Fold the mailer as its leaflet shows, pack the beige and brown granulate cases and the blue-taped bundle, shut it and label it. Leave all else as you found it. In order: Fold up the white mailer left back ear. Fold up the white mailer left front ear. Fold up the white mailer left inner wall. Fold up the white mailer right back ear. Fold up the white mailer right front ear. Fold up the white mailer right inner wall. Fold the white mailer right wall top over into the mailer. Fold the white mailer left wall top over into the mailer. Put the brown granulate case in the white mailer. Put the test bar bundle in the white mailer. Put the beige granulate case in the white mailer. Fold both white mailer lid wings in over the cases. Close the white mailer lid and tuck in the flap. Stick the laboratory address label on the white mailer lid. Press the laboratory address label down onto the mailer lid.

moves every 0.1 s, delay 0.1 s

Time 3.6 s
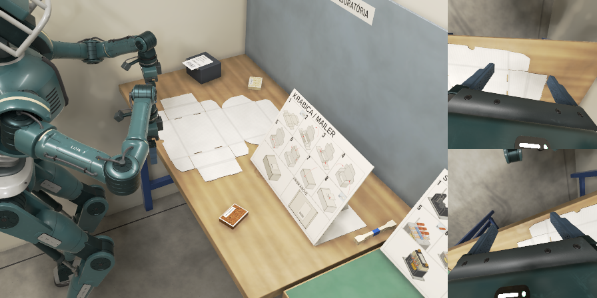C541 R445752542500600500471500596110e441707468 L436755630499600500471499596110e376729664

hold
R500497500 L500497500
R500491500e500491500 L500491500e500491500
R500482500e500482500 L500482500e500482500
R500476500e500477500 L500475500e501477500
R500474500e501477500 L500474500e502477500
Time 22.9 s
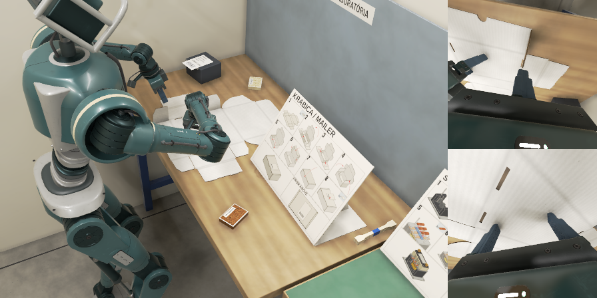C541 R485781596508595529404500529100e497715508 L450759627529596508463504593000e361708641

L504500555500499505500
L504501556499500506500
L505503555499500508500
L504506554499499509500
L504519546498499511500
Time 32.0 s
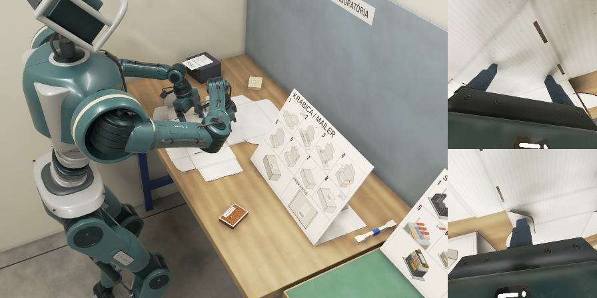C541 R509774596519597514460495592000e496710513 L477781617526596486546500589100e388725634

R499520505501500500500e493506505
R500504502
R501481501500500499500
R500459499500500497500
R495451491500500496500
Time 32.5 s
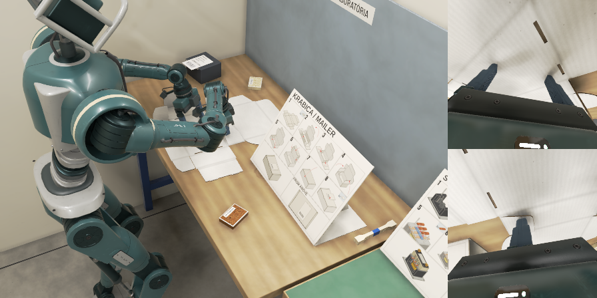C541 R508774598521596516460494591000e494712516 L477781617526596486546500589100e388725634

R487458480500500497500
R480473467499501498500e518495473
R475488458498501499500e516500469
R471497454497501501500e512505468
R470501454496500503500e508508470
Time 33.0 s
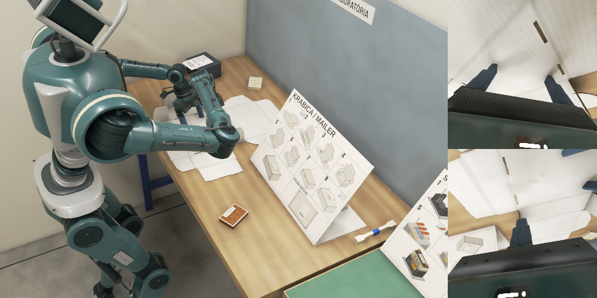C541 R498758583526595515460497592000e503707504 L477781617526596486546500589100e388724634

R470502453496500504500e506508470
R471503453495501506500
R471503453494501508500
R471507454494501509500
R474519460494500510500
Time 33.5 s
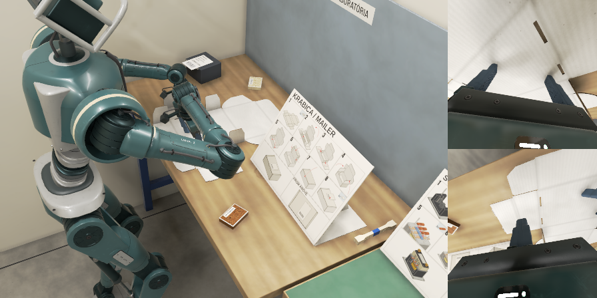C541 R482758558517598508461499592000e506712488 L477781617526596486546500589100e388724634

R480533468493500510500
R489546482494500510500e493515484
R496551493495500509500
R501542499
R501526501
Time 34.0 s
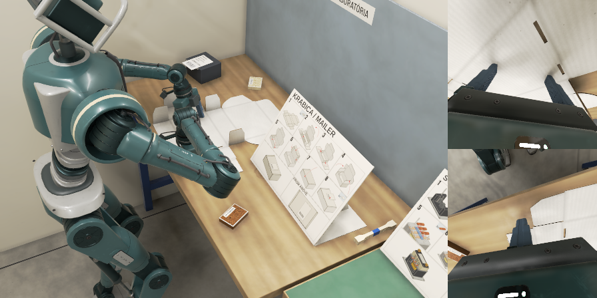C541 R475778547501600498461502592000e503720478 L477781617526596486546500589100e388724634

R501513501
hold
hold
R499502506
R497501511
R496501513
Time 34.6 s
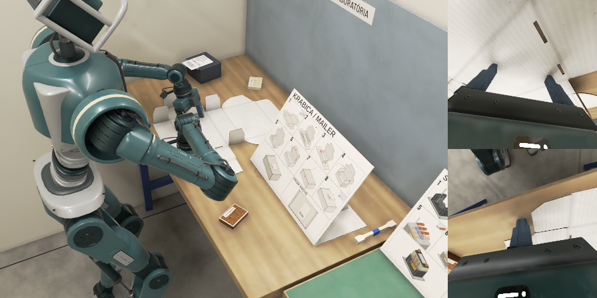C541 R475782547501600498461503592000e502722478 L477781617526596486546500589100e388724634

R498500509
R499496506501500501500
R499490506
R498483508
R497479511502500500500
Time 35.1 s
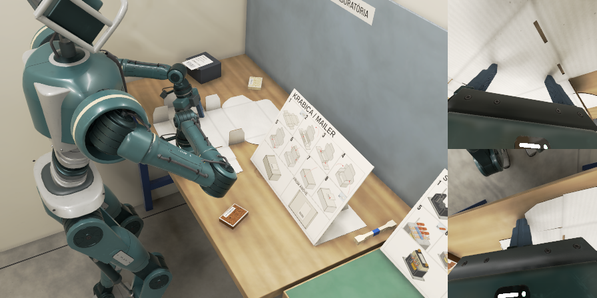C541 R474780550500600498461502592000e501722481 L477781617526596487546500589100e388724634

R495476516504500498500
R493474521506500496500
R489476530507500494500e499493527
R486482537507500492500
R484494541507499492500
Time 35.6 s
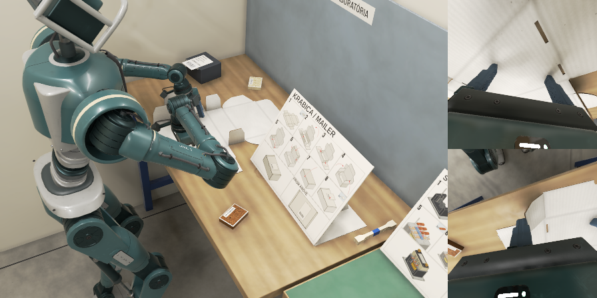C541 R471768557506600503461499592000e502719489 L477781617526596486546500589099e388724634

R485503539506499492500
R487515534506499493500
R489525527505500495500
R493531518504500498500
R497530512e491508504
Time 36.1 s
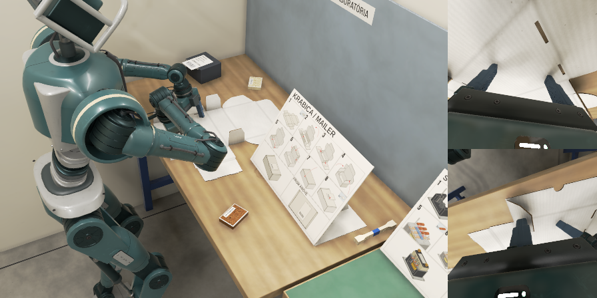C541 R463772576519597513460495591000e494721505 L477781617526596486546500589099e388724634

R499520506
R501504502
R500481501501500499500
R502459500501500497500
R509451493500500496500e514480502
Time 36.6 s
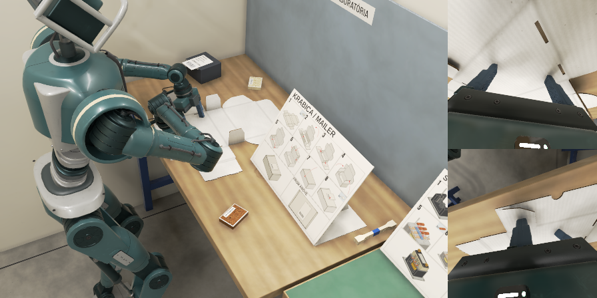C541 R462776579520597516460494591000e492722507 L477781617526596486546500589099e388724634

R519457485499500497500e519480493
R530472475499500498500e522485477
R538487468498501499500e523489464
R541497464497501500500e522491457
R541500464497500502500e519491454
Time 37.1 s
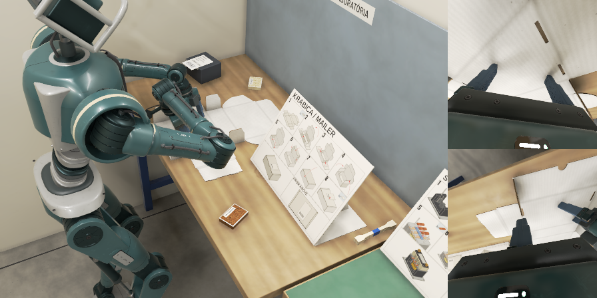C541 R473758569525596515460496591000e502714499 L477781617526596486546500589099e388724634

R541501464497500504500e515490453
R542501464496501505500
R542502464495501506500
R541506465494500508500
R535519470494500509500
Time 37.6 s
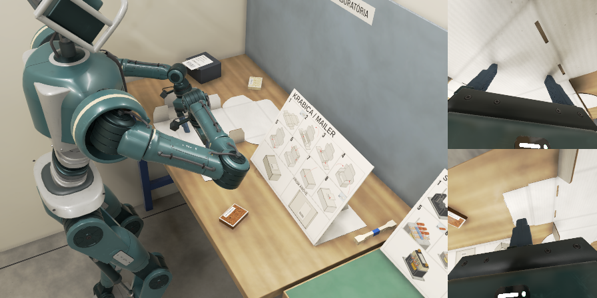C541 R495758550519598509461499592000e509709474 L477781617526596486546500589099e388724634

R527533477494501510500
R515545487495501509500
R506549496496500508500e494514504
R501541500e495512507
R501526501
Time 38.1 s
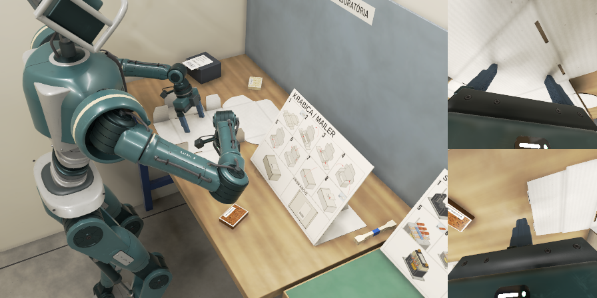C541 R507776540502600499461502592000e508711466 L477781617526596486546500589099e388724634

R500513500500500500500
hold
hold
R497502507
R494501512
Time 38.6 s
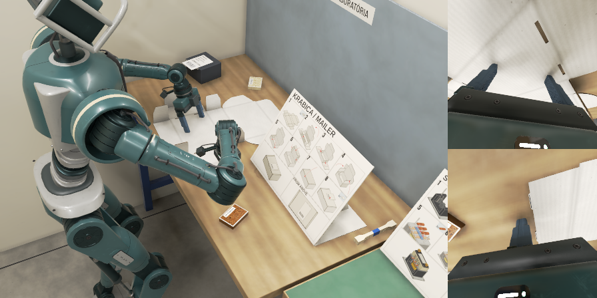C541 R507782540501600498461502592000e507714467 L477781617526596486546500589099e388724634

R493501514
R496500509
R498496506
R498491505501501501500
R497485507
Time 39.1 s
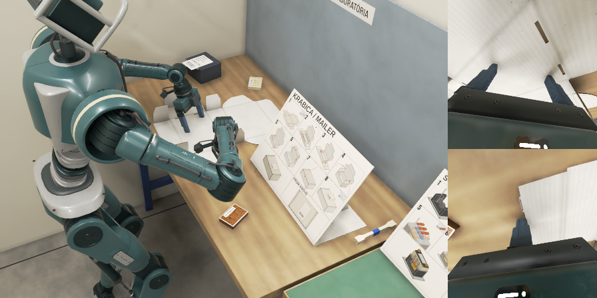C541 R505781543501600498461503592000e506715470 L477781617526596486546500589099e388724634

R496481510502501501500
R494477515502500501500
R492475521503500501500
R488478530504499502500
R485484537504499502500
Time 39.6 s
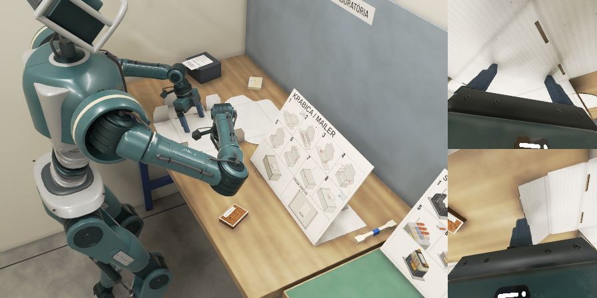C541 R503770548500600499462501593000e508712473 L477781617526596487546500589099e389724634

R483496542504500502500e497501533
R485506539503500501500
R487516533503500501500
R490525526503500501500
R494530518
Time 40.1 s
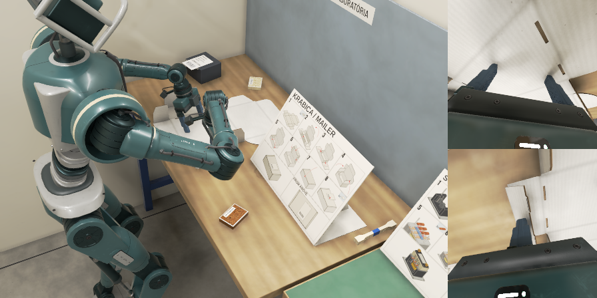C541 R495771567498600504462495592000e506713489 L477781617526596486546500589099e388724634

R497529511502500501500
R499519505
R500504501501500499500
R501481500501500495500
R501459500502500492500
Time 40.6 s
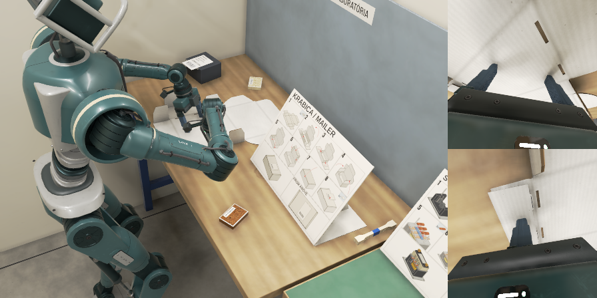C541 R493779570498600507462493592000e502718492 L477781617526596486546500589099e388724634

R504448495503500492500e515478491
R507452486503500493500e515478485
R513467471e513484471
R516488461e509491461
R515514465498501503500
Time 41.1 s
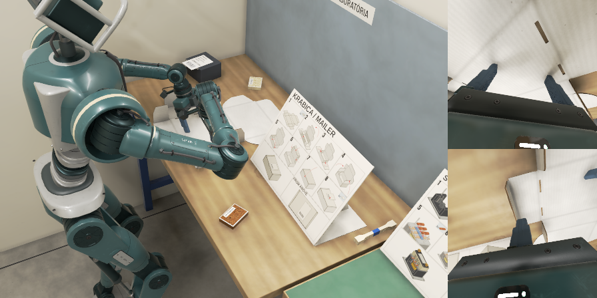C541 R497758562510599511461493592000e508709485 L477781617526596486546500589099e388724634

R511536476496500506500
R505550490495500508500
R501551501496500508500
R497540508497500506500
R496526511
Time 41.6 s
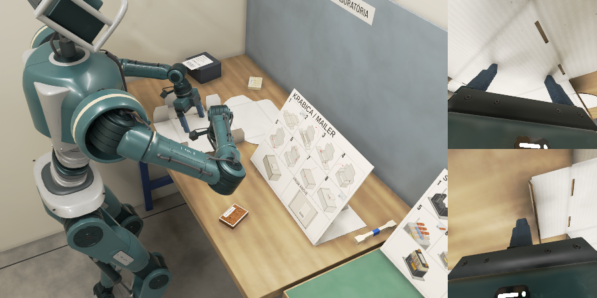C541 R500778554499600505462495592000e506714476 L477781617526596486546500589099e388724634

R496512511
R497504509
R498501509
R498500509501500500500
R498495507
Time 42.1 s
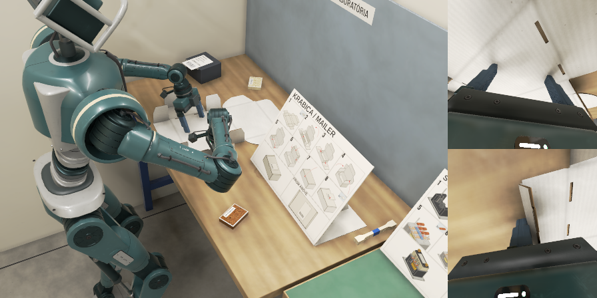C541 R499782558498600504462495592000e504717482 L477781617526596486546500589099e388724634

R498488507503500501500
R497482509506500502500
R496479512509500503500e505494492
R495480515512500504500
R494484517513500505500
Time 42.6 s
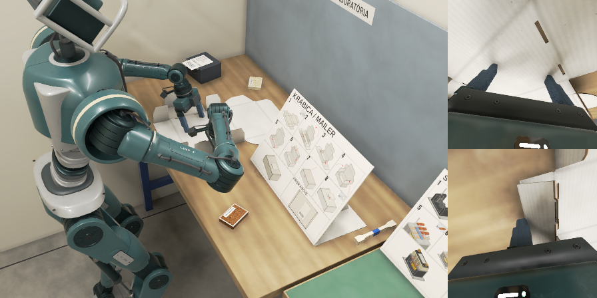C541 R498775560495599511462488592000e505716480 L477781617526596487546500589099e389724634

R493489520513500505500
R493494518512500504500
R500497499507500499500
R509493477502500493500
R507482473499501490500
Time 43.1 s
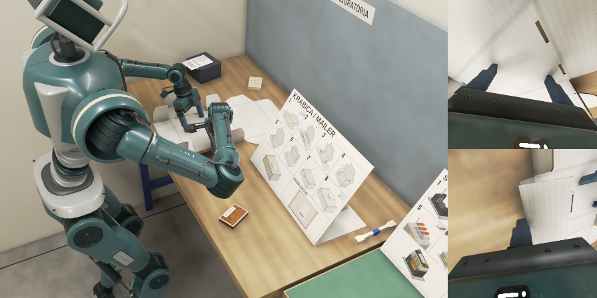C541 R496770563492596527462472588000e505716475 L477781617526596486546500589099e388724634

R499471482498501489500
R491463495497501489500
R489464502497501490500e508485517
R492477504498500493500
R497492502
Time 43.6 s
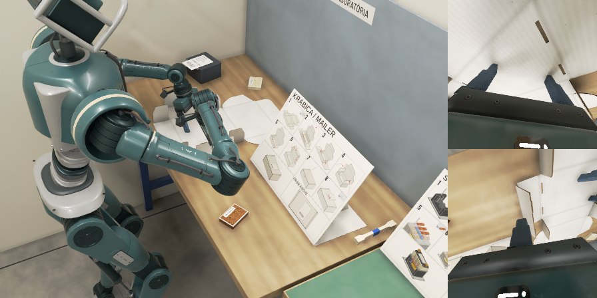C541 R494753557511596524459482590000e509710472 L477781617526596486546500589099e388724634

hold
hold
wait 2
R502501501
R502502502
hold
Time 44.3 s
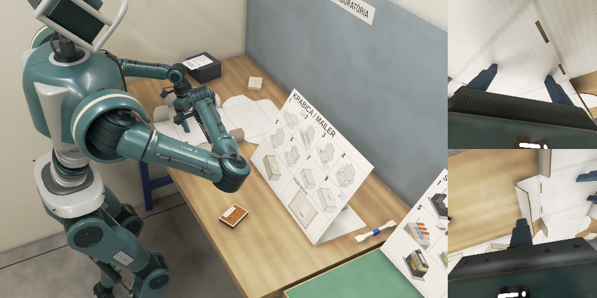C541 R494753558512596524459483590000e509709473 L477781617526596486546500589099e388724634

R501501501
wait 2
R487502502501500498500 L499500498500499500493
R473503504503500495500 L500491496500501500500
R465503505503500494500 L503489488498507498500
R466503504503500494500 L507493480497514497500
